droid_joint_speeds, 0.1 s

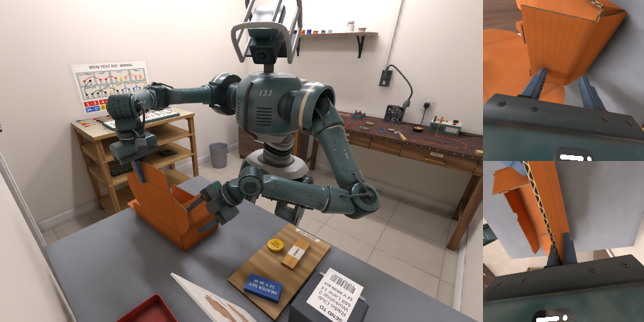R joints 94 10 -86 61 -86 98 -42, 547 -44 205, -6 0 -100, 100 6 -6, 2. L joints 32 45 -43 116 -123 55 64, 482 102 95, 47 -59 -65, -5 72 -69, 59. Torso joints 427. Base. Camera 789 576 551, -65 -62 -44, -69 73 0

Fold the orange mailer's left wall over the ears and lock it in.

[0.00, 0.00, 0.00, 0.00, 0.00, 0.00, 0.00, 1.00, 0.30, -0.30, -0.31, -0.01, -0.53, 0.68, 0.26, 0.46, 0.000, 0.000, 0.000, 0.00]
